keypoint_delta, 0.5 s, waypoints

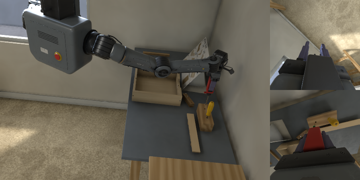R 546 939 1311, 1 100 0, -13 0 -99, 46. L -374 1081 1867, 0 100 -1, -82 0 -57, 40. Base. Camera 1192, 5 61 79, 100 -8 0

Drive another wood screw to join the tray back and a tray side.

R451513599530500474464500529 L499500501 B500500500
